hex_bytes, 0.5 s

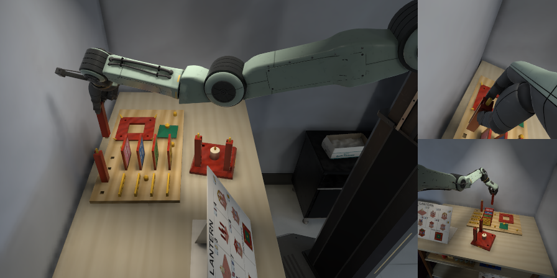R -351 581 819, -25 97 1, 3 0 100, 7, tips 20 38 148, 21 75 150, 8 54 76, -14 51 68. Base. Camera 846, 2 66 75, 100 -3 0

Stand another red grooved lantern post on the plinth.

6958496BC8557F86B2FFF800800800800800800800800800800800800800800800
